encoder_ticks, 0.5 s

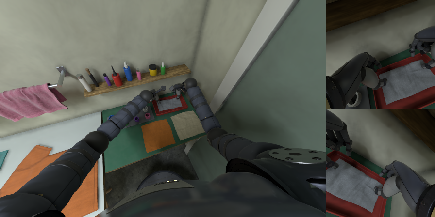R joints 29 14 -9 78 19 -68 3, 647 -240 47, -1 7 -100, 100 6 0, 23, tips 15 21 124, 15 73 125, 6 44 74, -10 41 66, -22 39 59. L joints 47 0 -59 62 17 -52 69, 642 -105 46, 3 -40 -91, -100 -7 0, 23, tips 15 -21 125, 15 -73 126, 6 -44 74, -10 -41 66, -21 -39 60. Torso joints 730. Base. Camera 122 -17 652, 58 -14 -81, -23 -97 0
2375,2204,1947,2941,2260,1271,2086,23,15,21,124,15,73,125,6,44,74,-10,41,66,-22,39,59,2582,2046,1374,2749,2244,1457,2830,23,15,-21,125,15,-73,126,6,-44,74,-10,-41,66,-21,-39,60,730,0,0,2048

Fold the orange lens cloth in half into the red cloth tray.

2311,2211,1966,3060,2246,1315,2105,23,15,21,124,15,73,125,6,44,74,-10,41,65,-21,39,58,2545,2074,1372,2875,2093,1404,2931,23,15,-21,125,14,-73,126,6,-44,75,-10,-41,66,-20,-39,59,730,0,0,2048
